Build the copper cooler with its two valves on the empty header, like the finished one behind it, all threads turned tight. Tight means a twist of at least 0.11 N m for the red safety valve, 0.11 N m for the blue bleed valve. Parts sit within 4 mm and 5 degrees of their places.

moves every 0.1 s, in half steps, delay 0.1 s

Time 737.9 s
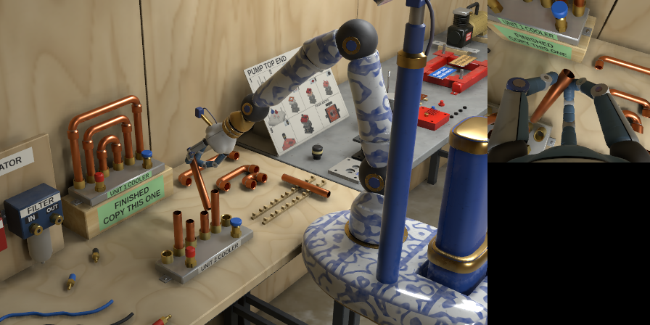C527 R464717680434570527566536566011t500473646i503505645m493504644e563619642

R456484404515508541500
R465478403520506535500
R471472402526506528500
R477468400532510520500
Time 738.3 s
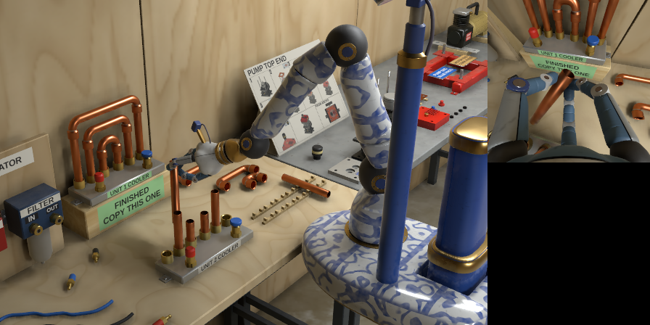C527 R455712659420544540558545568011t500473646i503505645m493504644e557620636

R483466401537516512500
R485468400540524502500
R486474402540532495500
R488482405538538489500
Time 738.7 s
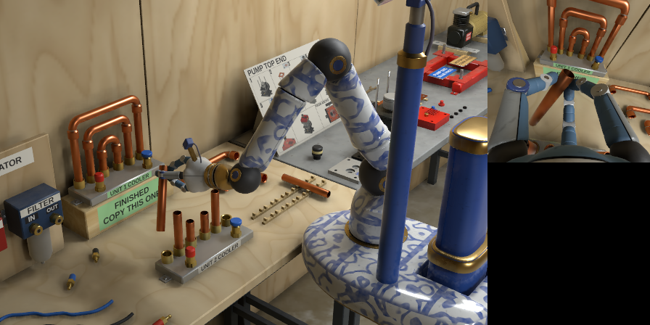C527 R451705638425525561566528569011t500473646i503505645m493504644e546625625

R492492412533542488500
R499500419528544489500
R505506427525544491500
R515514432523544492500
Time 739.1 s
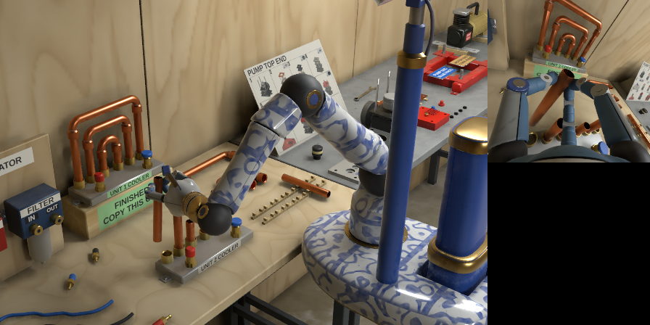C527 R451703619451514586587506549011t500473646i503505645m493504644e530639608

R523516440522542493500e466592419
R514508462512526497500e486560442
R504500488
R502498503501500502500
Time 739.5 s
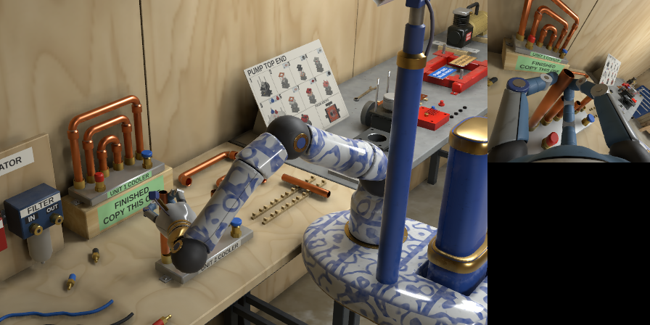C527 R455706609474505596596497526011t500473646i503505645m493504644e522657593

hold
hold
R500502507
R502506513e505496497
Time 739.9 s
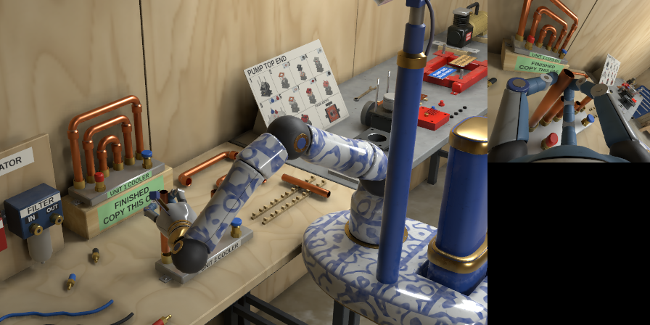C527 R455706609474504596596497527011t500473646i503505645m493504644e522657593

R502510511e508500490
R502514503e504506488
R502518499e500512486
R501518497502500499500e499514484
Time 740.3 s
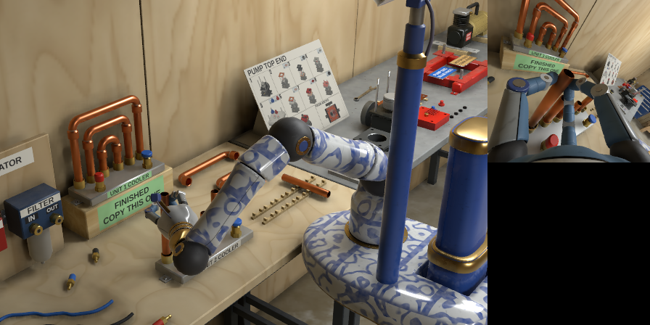C527 R455709611474504596596497527011t500473646i503505645m493504644e523657591

R498520497503500498500e499518484
R497518495503500498500e498520482
R499516496
R501512497
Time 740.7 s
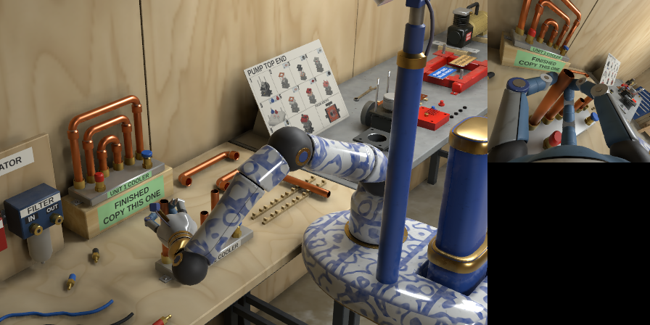C527 R455713610474502596596495526011t500473646i503505645m493504644e523661588

hold
hold
hold
R500500500503500501500t500513495i486490490m514492491
R501500497t500501500i499500500m501500500
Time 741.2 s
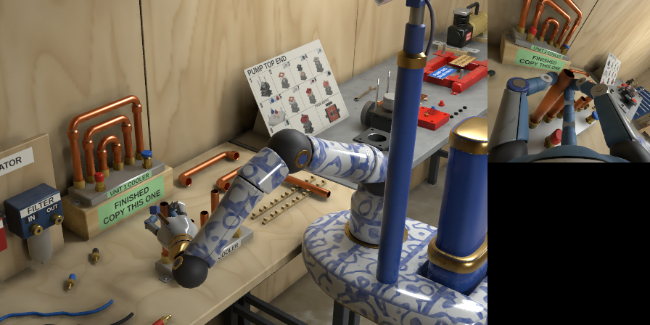C527 R455714610474502596596495526011t500473646i503505645m493504644e523662587

R503498493500500500500t500499500i501500500m499500500
R503494491t500499500i501501500m499500500
R505488485t500499499i501500499m499500499e513498487
R506482480t500498499i502501499m498501499e521494481
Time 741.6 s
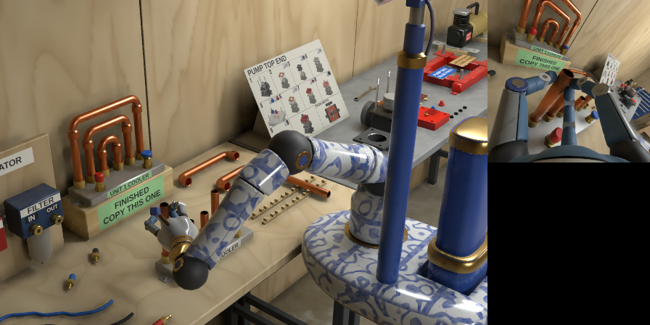C527 R455714608474501596596495526016t500470646i505506646m491506645e523663586

R507468486496494498500t500491500i512505500m488507501e524472494
R506460501493488493500t500486501i522511501m480511502
R501458528486476490500t500482501i527514501m477513502
R499460553479466490500t500484500i524512501m479512501
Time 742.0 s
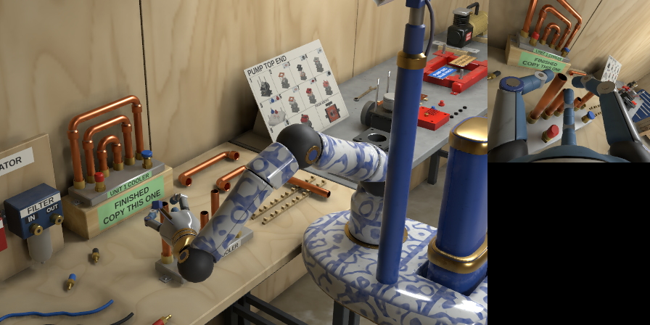C527 R456708606469505595595494531035t500463646i514510646m482511645e528656585

R495466573477460498500t500491500
R490476583474458508500t500498500
R483488590469460515500t500502500i504502500
R481498599465464520500t500504500
